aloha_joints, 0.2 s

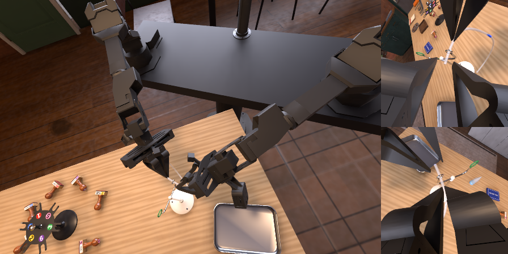R joints 38 35 60 6 39 136, 579 -51 1006, 53 49 -69, 85 -32 43, 3. L joints 38 40 55 22 31 95, 590 8 1008, 51 -65 -56, -71 4 -70, 26. Camera 615 123 1495, -35 -28 -90, -33 93 -16
[0.659, 0.701, 0.965, 0.392, 0.548, 1.657, 0.39, 0.660, 0.611, 1.046, 0.098, 0.676, 2.376, 0.04]

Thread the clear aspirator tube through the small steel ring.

[0.665, 0.724, 0.930, 0.361, 0.555, 1.687, 0.39, 0.669, 0.631, 1.009, 0.088, 0.691, 2.390, 0.00]
